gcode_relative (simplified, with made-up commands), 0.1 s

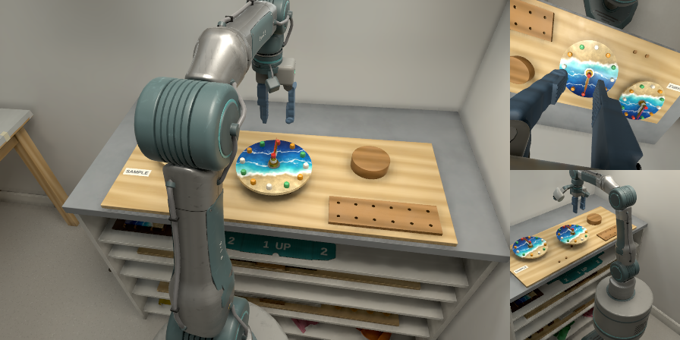R 499 -24 261, -1 3 -100, -4 100 3, 45. Base. Camera -201 -171 789, 68 19 -71, 21 -98 -5

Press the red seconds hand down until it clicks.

M2
